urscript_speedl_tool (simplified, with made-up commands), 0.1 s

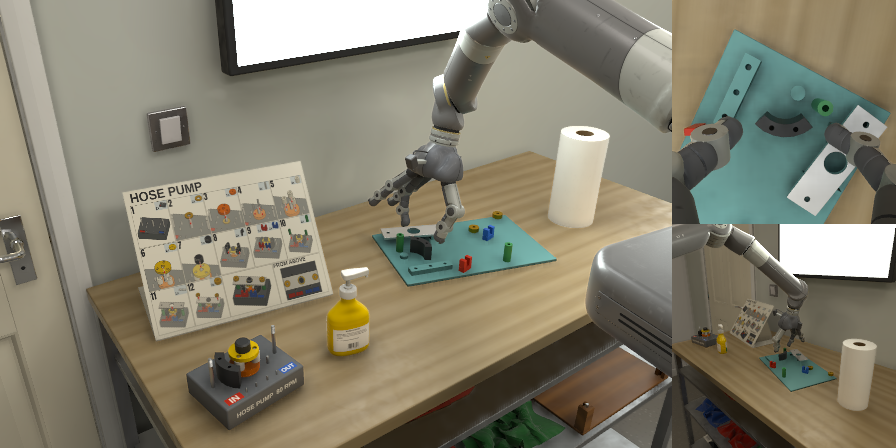R 176 626 1202, -21 96 -18, -65 1 76, 74, tips 0 -49 176, 30 124 157, 0 48 178, -30 123 158. Base. Camera 1535, -1 46 89, 100 1 0

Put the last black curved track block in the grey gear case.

speedl(in_tool([0.000, 0.000, 0.000, 0.00, 0.00, 0.00]), a=5)
rq_move(130)
set_thumb([0.000, 0.000, 0.000])
set_index([0.000, 0.000, 0.000])
set_middle([0.000, 0.000, 0.000])
set_ring([0.000, 0.000, 0.000])
set_base([0.000, 0.000, 0.00])
